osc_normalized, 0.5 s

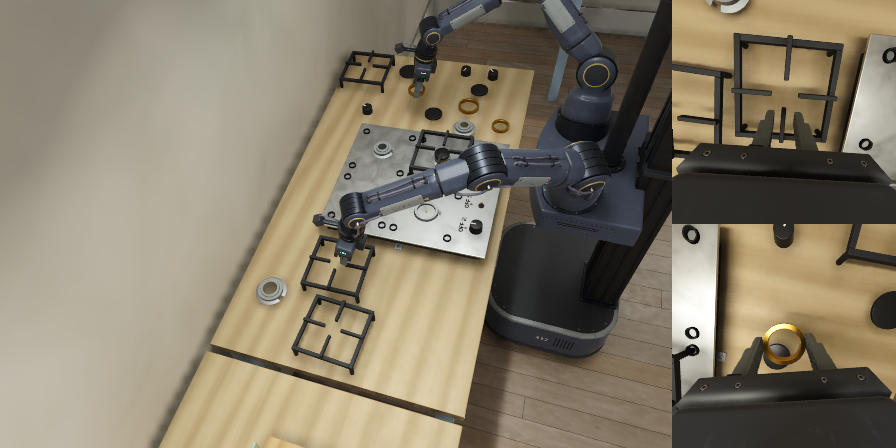R 604 -171 930, 20 6 -98, 28 -96 0, 57. L 607 536 921, 21 1 -98, 4 -100 0, 26. Base. Camera 201 1274 2180, 30 -53 -80, -93 -35 -12

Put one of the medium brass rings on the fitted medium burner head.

[0.128, 0.703, -0.007, 0.000, 0.000, 0.000, 0.25, 0.000, 0.002, -0.001, 0.000, 0.000, 0.000, 0.53, 0.000, 0.000, 0.000]
